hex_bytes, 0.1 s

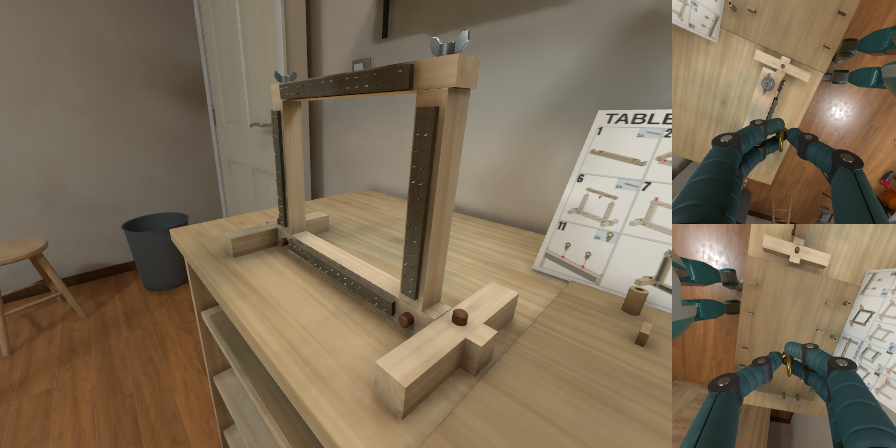R 281 -123 104, 1 100 0, 57 -1 82, 2, tips 0 -10 146, 12 9 147, -12 11 147. L 48 -149 311, 1 100 1, -53 2 -85, 2, tips 0 11 145, 12 -8 146, -12 -9 146. Base. Head 35 20. Camera 256, 0 34 94, 100 0 0

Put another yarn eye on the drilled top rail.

800800800800800800FFF800800800800800800800800800800800800800800800FFF80080080080080080080080080080282C7F9800800
